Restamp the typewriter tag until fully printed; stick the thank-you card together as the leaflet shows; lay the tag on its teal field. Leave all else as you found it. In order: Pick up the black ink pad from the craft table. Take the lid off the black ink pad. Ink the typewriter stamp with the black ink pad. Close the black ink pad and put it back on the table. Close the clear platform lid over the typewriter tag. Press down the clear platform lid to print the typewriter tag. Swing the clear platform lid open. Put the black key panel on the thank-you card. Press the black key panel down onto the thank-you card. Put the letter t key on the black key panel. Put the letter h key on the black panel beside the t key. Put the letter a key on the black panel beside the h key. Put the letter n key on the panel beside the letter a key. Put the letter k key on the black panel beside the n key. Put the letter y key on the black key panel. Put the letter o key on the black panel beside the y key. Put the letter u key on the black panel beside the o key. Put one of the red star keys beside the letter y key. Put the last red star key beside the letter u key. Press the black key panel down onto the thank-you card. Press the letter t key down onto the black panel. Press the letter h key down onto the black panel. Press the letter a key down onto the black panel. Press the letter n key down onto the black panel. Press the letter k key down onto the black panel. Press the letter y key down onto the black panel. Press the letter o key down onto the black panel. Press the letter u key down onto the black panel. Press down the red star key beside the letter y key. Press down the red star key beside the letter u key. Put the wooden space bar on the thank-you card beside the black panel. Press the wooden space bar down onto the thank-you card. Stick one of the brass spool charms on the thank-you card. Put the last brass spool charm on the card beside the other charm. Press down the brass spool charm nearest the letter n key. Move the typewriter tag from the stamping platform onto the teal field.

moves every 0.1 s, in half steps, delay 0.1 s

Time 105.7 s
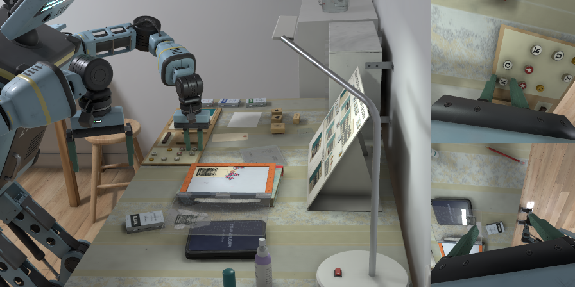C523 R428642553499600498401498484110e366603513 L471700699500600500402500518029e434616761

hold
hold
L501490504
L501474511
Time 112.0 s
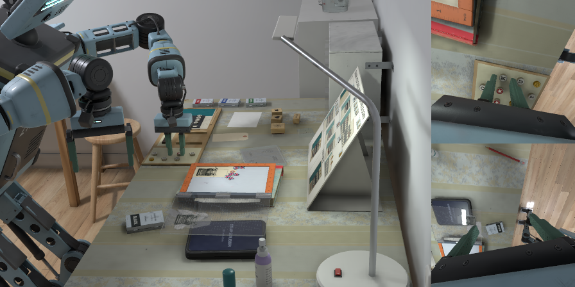C523 R428643553499600498401498484110e366603513 L457696683500600500402500518029e439612752

L500498500
hold
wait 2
L500512500
L501524498
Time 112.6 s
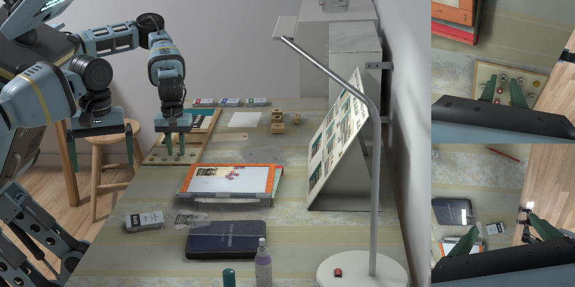C523 R428642553499600498401498484110e366603513 L457696683500600500402500518029e439612753

L501522498
L500512500
hold
hold
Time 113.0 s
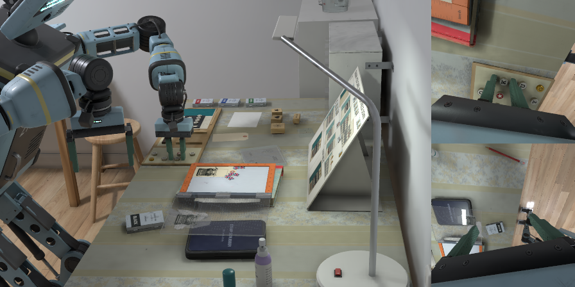C523 R428642553499600498401498484110e366603513 L457700682500600500402500518029e439615752

hold
L500500500500500500471
hold
hold
hold
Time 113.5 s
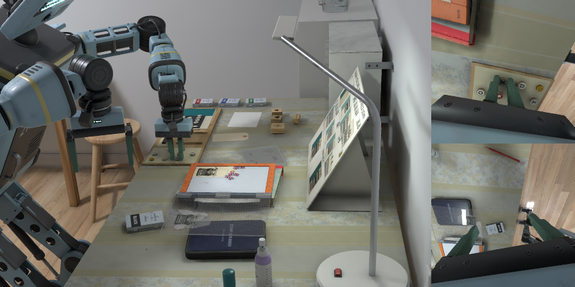C523 R428642553499600498401498484110e366603513 L457700682500600500402500518016e439615752

L499498502
L502484509
L504470522502500501500
L512472558504500499500
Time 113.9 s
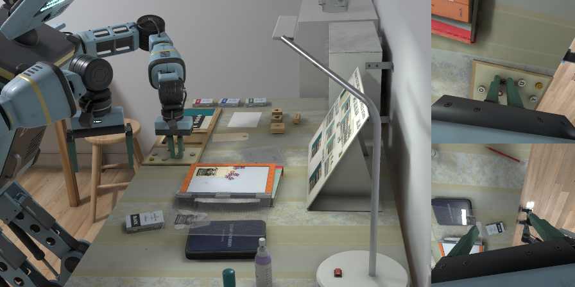C523 R428642553499600498401498484110e366603513 L457698684500600500402500518016e439614753

L519482593507500498500
L519492612509500498500e452490571
L522496617509500498500e449490568
L523500615508500500500e449498562
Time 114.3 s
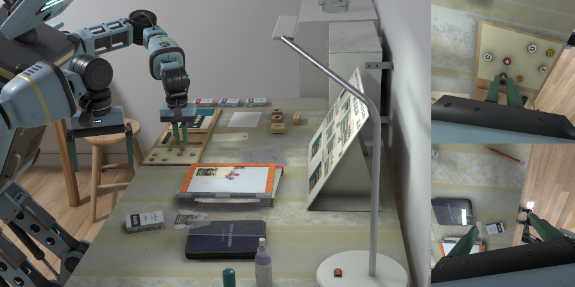C523 R428642554499600498401499484110e366603513 L461694704501600505402500518015e431612765

L521500612508500500500e448508556
L523500613509500498500e450502550
L521502614509500498500
L521504612509500498500
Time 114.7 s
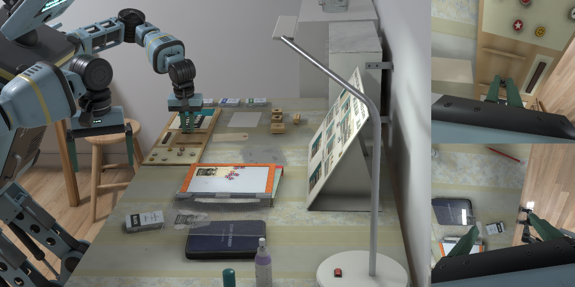C523 R428643553499600498401498484110e366603513 L466695730502599511402500518015e419612778

L521506606507500498500
L516512580504500499500
L509516546504500499500
L505510520
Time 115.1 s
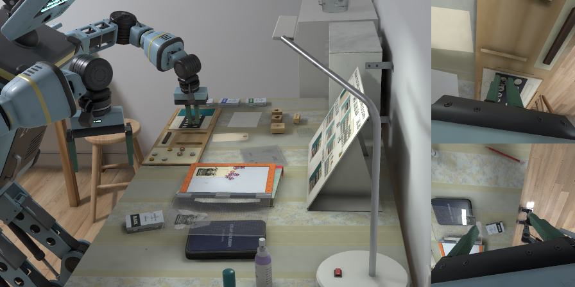C523 R428642554499600498401499484110e366604513 L470696750502599515402500518015e410615785

hold
L500500500
hold
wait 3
L500504500
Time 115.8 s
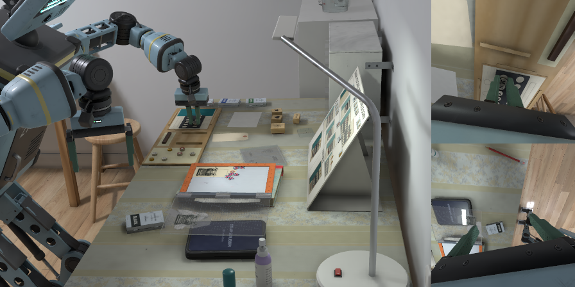C523 R428642553499600498401498484110e366604513 L470697752503599516402500518015e410615785

L499508502
L499510502
hold
L500504500
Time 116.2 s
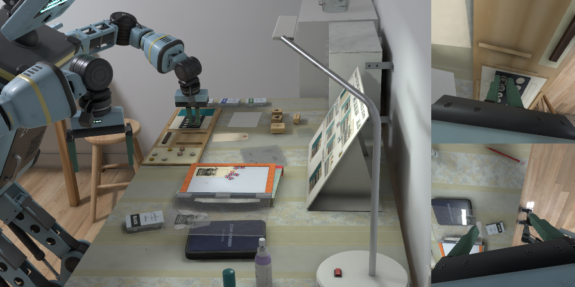C523 R428642553499600498401498484110e366604513 L470699752503599516402500518015e410616785

L498502499498500499500
L498502499491500502500
L500502500482500503500
L500502500480500505500
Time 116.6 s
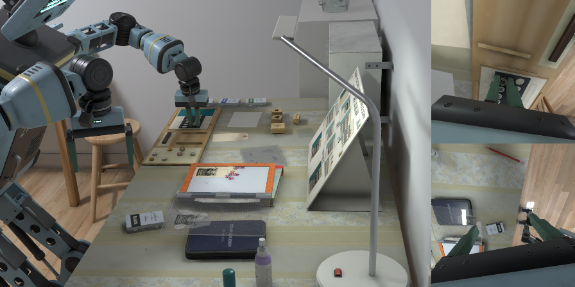C523 R428642553499600498401498484110e366604513 L470699752502599511402500518015e409616786

L500500500480500503500
hold
L500500500496500501500
hold
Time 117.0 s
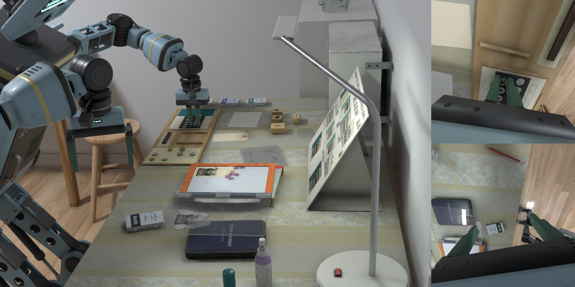C523 R428642553499600498401498484110e366604513 L470699752500600500402500518015e407617787

hold
L500500500500500500513
hold
hold
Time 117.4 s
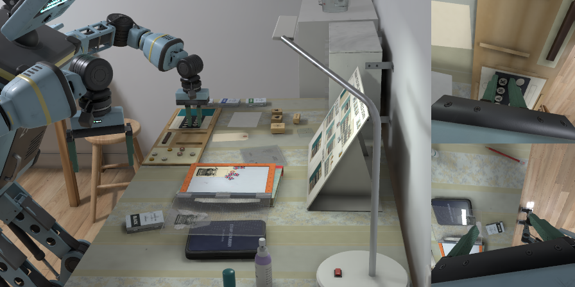C523 R428642553499600498401498484110e366604513 L470699752500600500402500518029e407617787

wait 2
L500494500
L499488498
L493478490
L484472475
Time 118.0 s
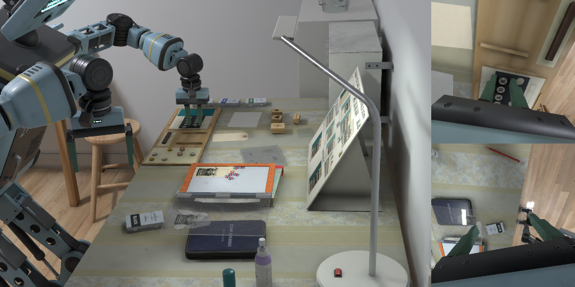C523 R428642553499600498401498484110e366604513 L470698751500600500402500518028e406617787

L466478438
L447486403
L437494388502500501500
L437498388
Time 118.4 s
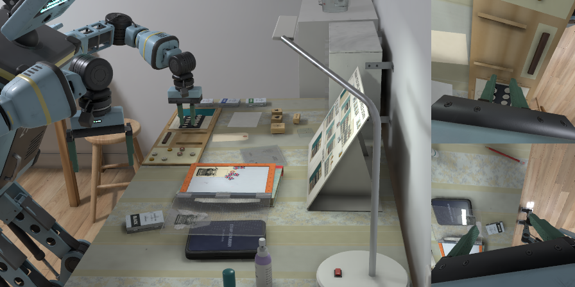C523 R428642553499600498401498484110e366604513 L463694739500600500402500518028e406616787

L437500388e549490467
L436500390e556488458
L437502388e566492444
L440506393e569500435
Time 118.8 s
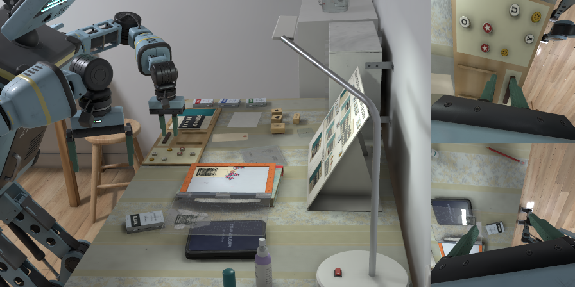C523 R428642553499600498401498484110e366603513 L449693714500600501402500518028e417614780

L454512422e554504445
L474514453
L487510480
hold
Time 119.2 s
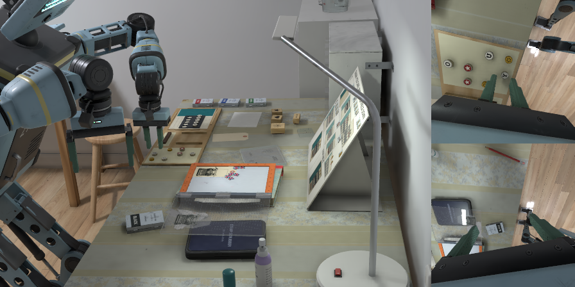C523 R428643553499600498401498484110e366603513 L439696696500600501402500518028e429615768

hold
hold
hold
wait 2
L501514502
